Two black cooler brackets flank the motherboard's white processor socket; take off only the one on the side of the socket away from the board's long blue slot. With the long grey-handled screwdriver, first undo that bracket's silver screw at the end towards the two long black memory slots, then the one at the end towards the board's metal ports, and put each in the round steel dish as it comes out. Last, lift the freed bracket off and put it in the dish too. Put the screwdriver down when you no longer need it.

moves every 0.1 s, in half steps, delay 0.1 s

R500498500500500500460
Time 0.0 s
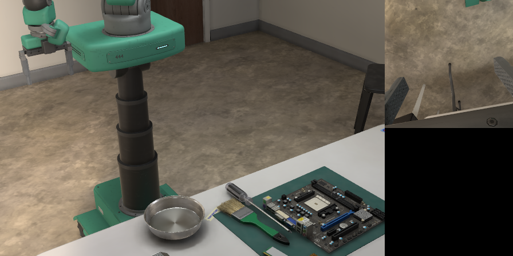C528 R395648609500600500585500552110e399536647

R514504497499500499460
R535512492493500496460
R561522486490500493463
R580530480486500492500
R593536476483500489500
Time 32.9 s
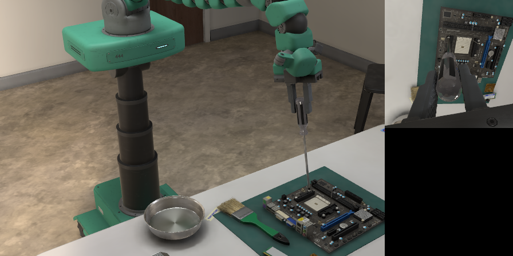C528 R563658562512598485588482455027e523594622

R496500499486384517500
R499500499485384519500
R499500499485384519500
R499500499485386519500
R497500497486386520500
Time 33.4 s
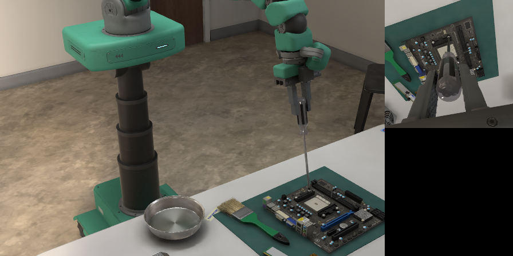C528 R563658562512598485581499558027e522588622

R497500497488386519500
R497500497486386520500
R500500497486384520500
R500500497485384519500
R500500497485386519500
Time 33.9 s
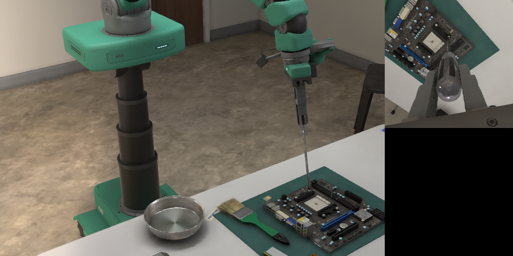C528 R562657561512598485487516598027e517583618

R503500497485386519500
R501498496485386519500
R503500497485384519500
R504500499483384517500
R503498500483386517500
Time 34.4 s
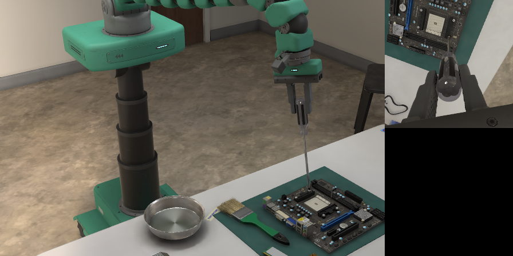C528 R563657561511598486407516532027e514591614

R503498500485394516500
R501492501490432510500
R501488501496482501500
R499486501504542493500
R496488501511588486500
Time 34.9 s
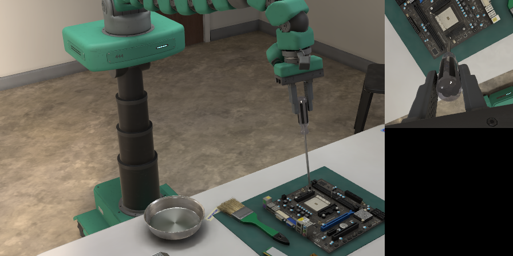C528 R563656561512598485403508476027e513594614

R496492501514610483500
R497494503515616481500
R500498503514618480500
R499494501514618480500
R496494504515618481500
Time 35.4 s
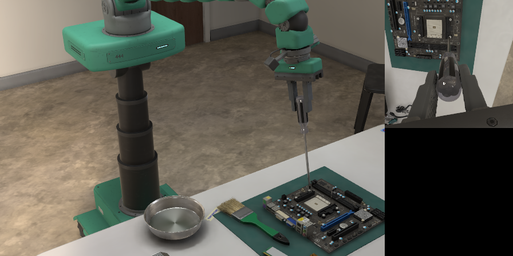C528 R562656561512598485433519572027e514587615

R497496503514618483500
R497496506514618483500
R499496504512618481500
R499494501512618481500
R500494503514616483500
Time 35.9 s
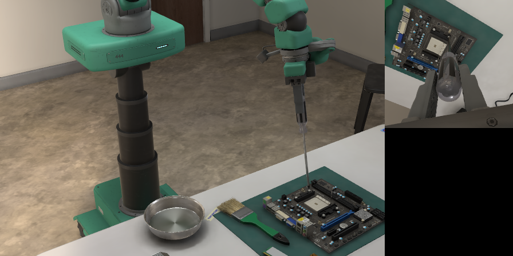C528 R562656561512598485537509592027e517582618

R500496503514616483500
R500496503514618483500
R500496503514618483500e516534515
R501496501512618481500
R501500501514616483500
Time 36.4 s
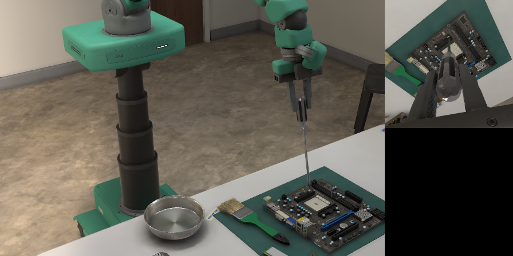C528 R563655562513598486599489509027e521587621

R501496501514614483500
R504496501514612483500
R501496501514612483500
R500496500512602484500
R501498501511590486500
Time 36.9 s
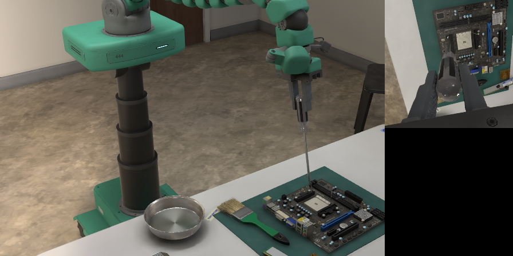C528 R563656561512598485554481418027e523593622

R499496501508572489500
R497496500507554493500
R499496501504532496500
hold
R499494501
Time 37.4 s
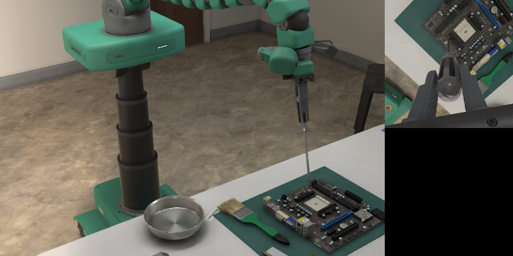C528 R564656561512598485506484401027e523594622

R499494501500500500500
hold
R497496500
R497498500
R496500501
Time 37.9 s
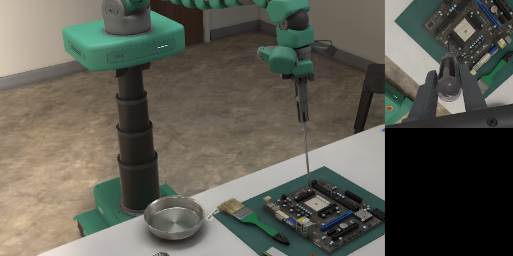C528 R563656561512598485506484401027e523594622

R497502503
R500502503
R501502501
R500500500
hold
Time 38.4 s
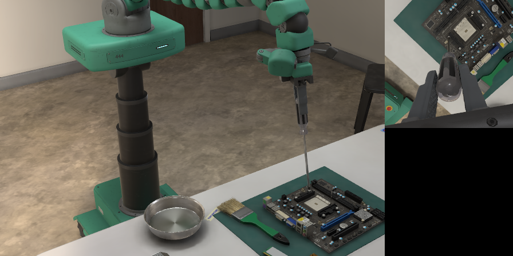C528 R563657561512598485506484401027e523594622

hold
R500500503497486503500
R500500503494464506500e501506504
R499502501492432511500
R500502500489402514500
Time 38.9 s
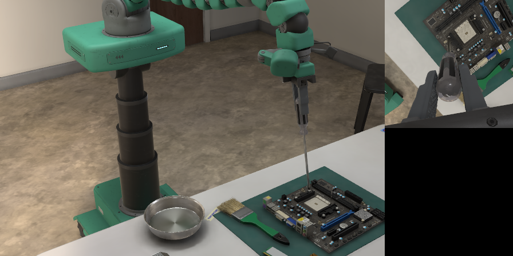C528 R563657562511598485524482405027e523594622

R497502500486388517500
R499502501486384517500e494474500
R497502500488384519500
R499500499488386519500
R496502499488386519500
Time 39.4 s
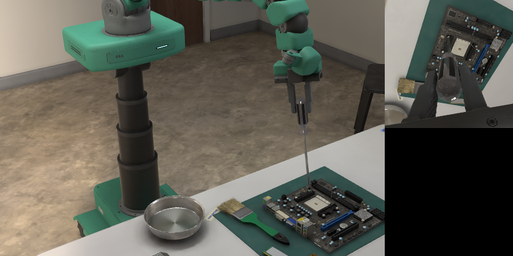C528 R563657562512598485596485476027e522589622

R497502500488386519500
R497502500486384520500
R497500500486384520500
R499500496488386519500
R497500497488386519500
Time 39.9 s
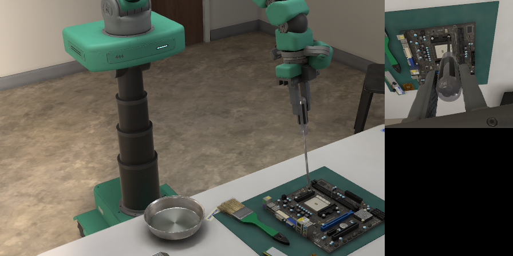C528 R563657561512598485567503574027e518583619

R499500499486386520500
R501500499485386519500
R500500497485384519500
R500500497485384519500
R501500499485386519500
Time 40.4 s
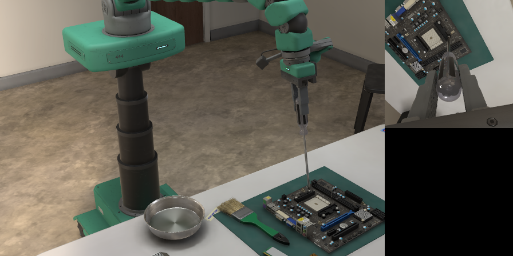C528 R563657561512598485466518592027e514587615

R501500499486386517500
R503500500485386516500
R503500500483386517500
R503500500483384517500
R503498500485392516500
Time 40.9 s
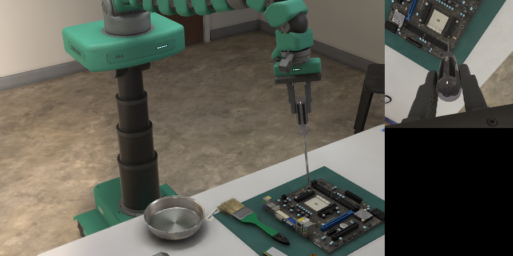C528 R563657561511598486402513512027e513595614

R501492501492432509500
R501488501496482501500
R500486503504542493500
R497488500512588484500e497498497
R497494500514608483500e499500496
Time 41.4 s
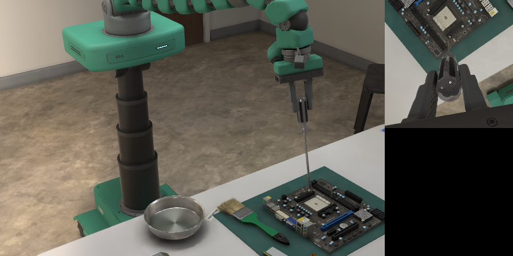C528 R563656561512598485401511494027e513593614

R499496501514612483500
R500496503514614483500
R499496501514616480500e499462504
R497494503514616480500
R496494501514618480500
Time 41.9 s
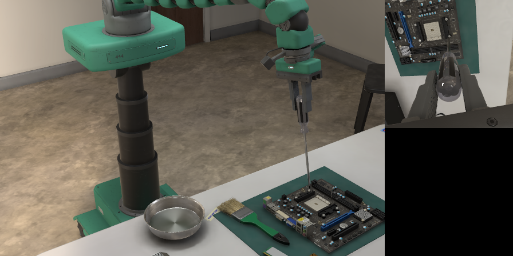C528 R563656561512598485449519584027e513590614

R497496503515618481500
R499496501514618483500
R497494503514618483500
R499496504512618481500
R497494503512618481500
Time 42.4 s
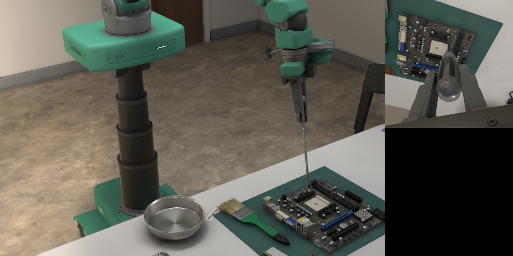C528 R562656561512598486554506584027e516583617

R500494503514616483500
R501498501514616483500
R500496500514618483500
R500494503514618483500
R500496503514618483500e517540517
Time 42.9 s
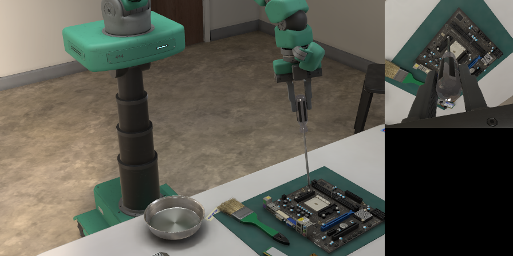C528 R563656562512598486598486490027e520584620

R501496501512616484500
R499500501512612484500
R501496501511604483500
R500498503511592486500
R500496500510572490500
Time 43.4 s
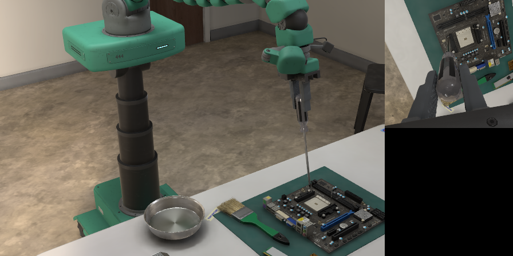C528 R563656562512598485539481410027e523592623

R500496500508552491500
R499496501506532494500
hold
R499498501500502500500
R499496501
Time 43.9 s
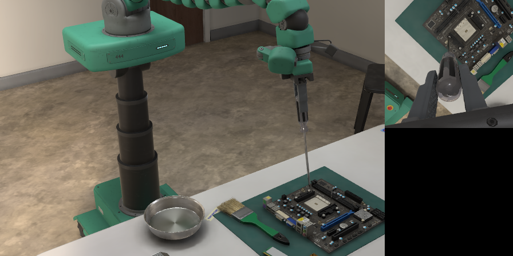C528 R563656562512598486506485401027e523593622

hold
R499496501
R497500500
R499502499
hold
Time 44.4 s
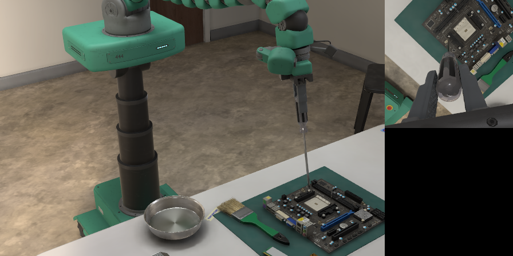C528 R563656561512598485506485401027e523593622

R499500499
R497500500
R499500501
R500498503
hold
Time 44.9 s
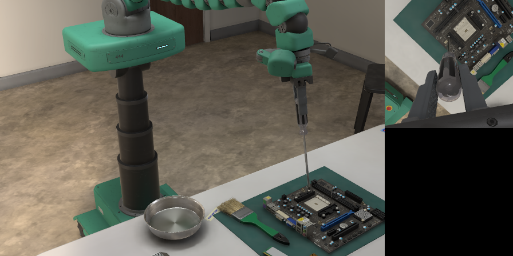C528 R563657561512598485506485401027e523594621

hold
R500498500497486503500
R500498500494466506500e500508503
R497500500490432510500
R497500500489402514500
R499498501485388519500
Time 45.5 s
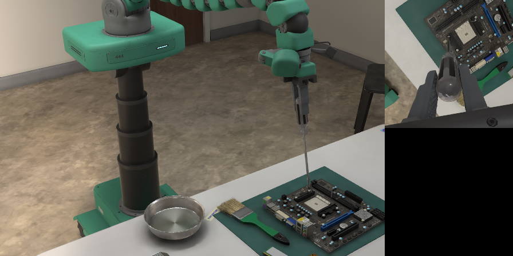C528 R563657561512598485532482407027e523595622

R500498503485384519500e506508503
R499500501485384519500
R499498499486386520500
R497500500485386519500
R497500500486388517500
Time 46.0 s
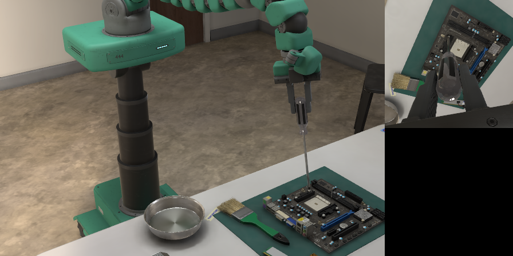C528 R563657561512598485598486486027e523597622

R497500500488400516500
R497498500489412514500
R499498501489418514500e499506496
R497500500489418514500e506484508
R499498501489418514500
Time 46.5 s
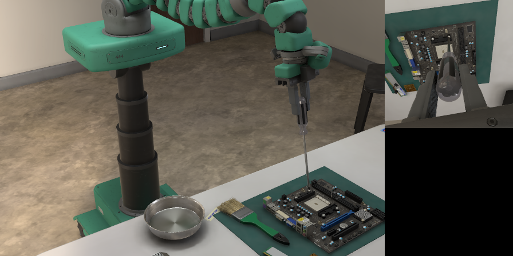C528 R563657561513598485571501570027e521604620

R499498499489418514500e503494503
R497498497489418514500
R497498500489418514500e503506500
R501502501490418516500e501498499
R500494503492418514500e504486499
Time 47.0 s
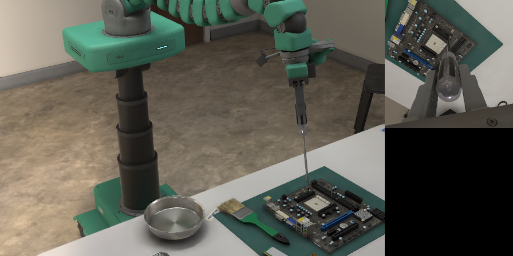C528 R562658560512598485502515599027e522604620

R499498501492418511500e500496500
R499498501492418511500
R501492501490416513500e500496497
R500496500490416513500e501492501
R501494504490418513500e504488504
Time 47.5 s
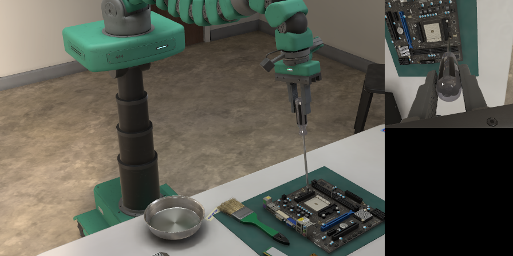C528 R562658560512598485431519570027e522603619

R501496501490420513500
R500496500492420511500e499498496
R500496503492418511500e500496500
R499496504490418513500e504492504
R500496503492434511500e506488506
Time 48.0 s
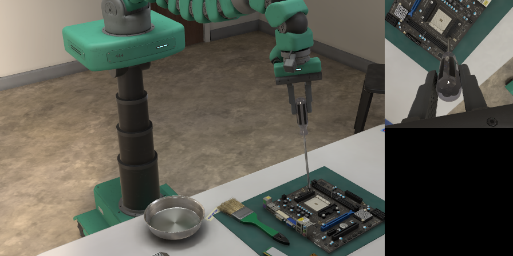C528 R563657561512598485401513501027e522602619

R497486503497466506500e503470503
R497482503503512497500e500458506
R499484501508568489500e503456506
R496492504512604484500e506476506
R497492500514616483500e500488500
